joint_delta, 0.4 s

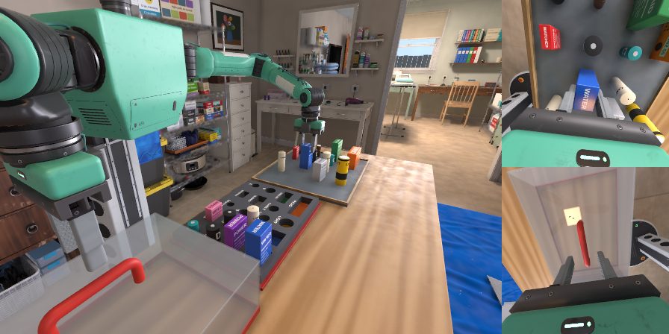R joints 86 97 -87 131 -90 89 -42, 365 -460 409, 0 0 -100, -97 25 0, 46. L joints 86 61 -105 103 84 -73 -63, 552 366 284, 0 0 -100, 96 -27 0, 37. Torso joints 661. Camera 627 -613 608, -29 88 -39, 95 31 -1

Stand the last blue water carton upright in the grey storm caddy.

R498500498500498497500500 L512449524537504464584496 T502
